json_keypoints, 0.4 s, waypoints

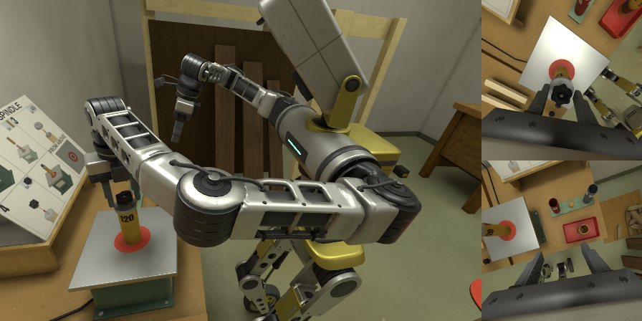R 396 -242 361, 28 -1 -96, -6 -100 0, 72. L 515 -9 304, 0 0 -100, -94 -34 0, 46. Base. Camera 375 458 695, -23 -82 -52, -97 21 10
{"right": {"points": [362.7, -240.1, 475.8, 399.1, -195.7, 360.8, 393.4, -287.6, 360.4]}, "left": {"points": [515.1, -9.7, 423.6, 484.4, -20.7, 303.5, 546.3, 2.0, 303.7]}, "base": [0.0, 0.0, 0.000]}

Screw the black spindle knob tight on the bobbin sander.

{"left": {"points": [515.1, -9.0, 424.5, 504.1, -40.3, 304.6, 526.4, 21.8, 304.5]}, "base": [-0.1, 0.0, 0.000]}
